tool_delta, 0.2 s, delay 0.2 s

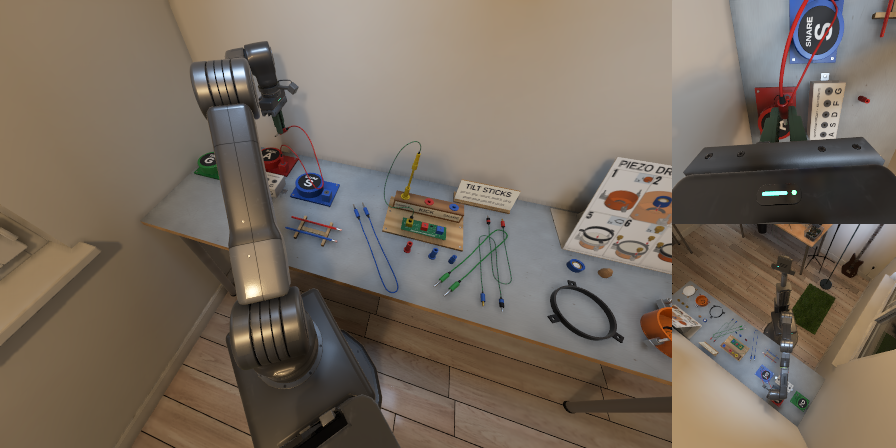R -202 486 824, 9 100 -2, -25 0 -97, 12. Base. Head -30 52. Camera 690, 0 79 61, 100 0 0

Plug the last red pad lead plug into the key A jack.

R426523487509533459488 B500500500
